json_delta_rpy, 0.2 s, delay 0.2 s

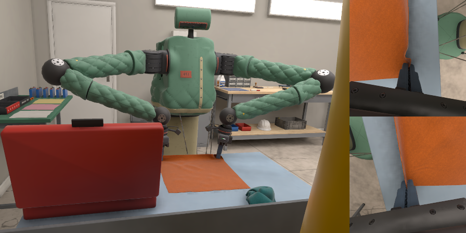R 454 -236 21, 0 0 -100, 99 15 0, 2. L 458 63 19, -1 -17 -99, -93 35 -5, 2. Base. Camera 1623 -450 504, -95 23 -22, 22 97 4

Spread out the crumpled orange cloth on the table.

{"right": {"position": {"x": 7.1, "y": 0.1, "z": 5.7}, "grip": 0.00}, "left": {"position": {"x": 7.4, "y": -0.1, "z": 6.4}, "rotation": {"roll": -1.3, "pitch": 0.3, "yaw": 0.7}, "grip": 0.00}}
